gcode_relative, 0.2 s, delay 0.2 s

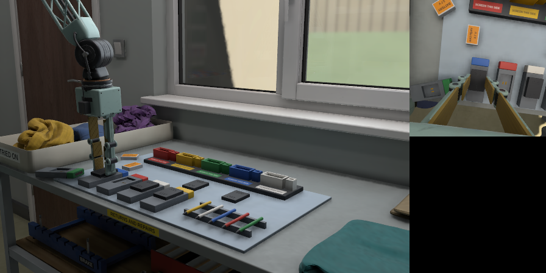R 367 -597 60, 4 0 -100, 1 -100 0, 47. Base. Camera -406 -1681 439, 74 64 -22, 66 -75 0

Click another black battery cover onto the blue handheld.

G91 G1 X-0.5 Y-0.1 Z-9.1 A0.0 B0.0 C0.0 S33.7
